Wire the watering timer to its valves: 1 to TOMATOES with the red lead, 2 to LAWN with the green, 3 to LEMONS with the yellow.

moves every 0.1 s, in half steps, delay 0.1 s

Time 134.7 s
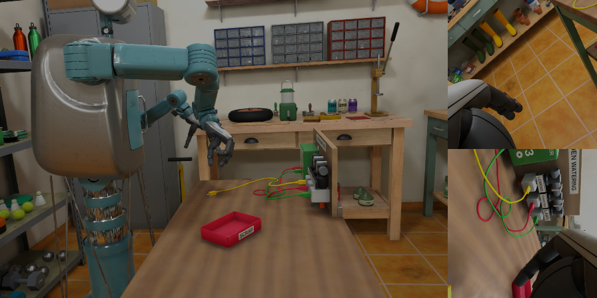C511 R488566527468577445586500449012t515528624i515566625m506543574e482492504 L470571627490599500401490497096t515512623i521394624m504394625e390546657

R492540500500538500500e492550502
R496540500500536500500e490542505
R498536500500532500500
R498530500502524500500
R500520498502516500500
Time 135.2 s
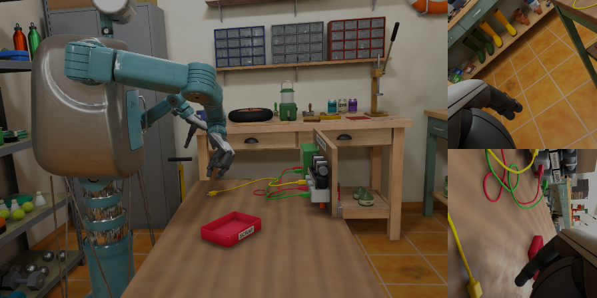C511 R486576528451576458565500424012t515528624i515566625m506543574e480504505 L470570627490599500401490497096t515512623i521394624m504394625e390546657

R500512498500510500500
hold
hold
hold
R502514500e496516500
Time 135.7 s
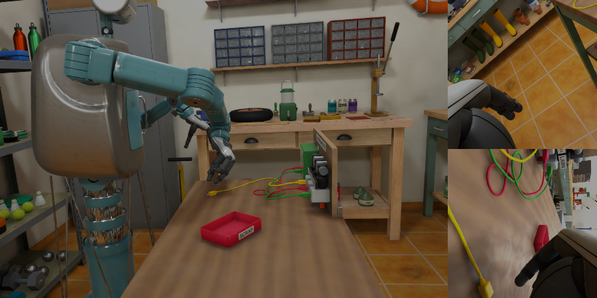C511 R486579528448577463558500419012t515528624i515566625m506543574e479507506 L470571627490599500401490497096t515512623i521394624m504394625e390546657

R502528500500498498500e490530501
R502540500e486538503
R500540500500498500500e484538505
R500534500500498500500e486532505
R500522500e490520503
